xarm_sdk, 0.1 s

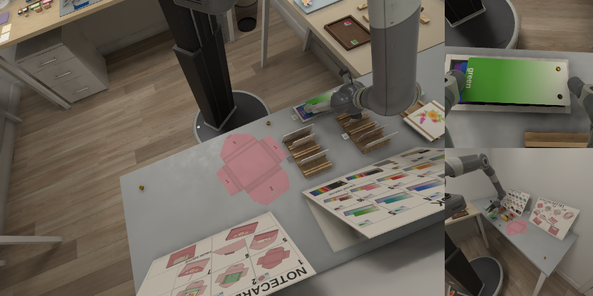R 529 -14 847, -50 36 -79, 57 82 1, 125, tips 0 -77 176, 30 109 169, 0 71 178, -30 108 169. Base. Camera 562 -574 1516, -35 26 -90, 81 57 -16
arm.set_servo_cartesian([528.5, -14.5, 846.6, 179.2, -38.1, 145.8])
arm.set_gripper_position(695)
arm.move_thumb(0.0, -77.0, 176.1)
arm.move_index(30.3, 108.7, 169.4)
arm.move_middle(0.0, 70.8, 178.1)
arm.move_ring(-30.3, 108.3, 169.3)
base.move(0.0, 0.0, 0.0)

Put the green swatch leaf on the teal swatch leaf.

arm.set_servo_cartesian([528.6, -14.4, 839.5, 179.2, -38.0, 145.8])
arm.set_gripper_position(614)
arm.move_thumb(0.0, -72.8, 176.8)
arm.move_index(30.3, 108.6, 169.5)
arm.move_middle(0.0, 64.4, 178.8)
arm.move_ring(-30.3, 108.0, 169.5)
base.move(0.2, 0.0, 0.0)
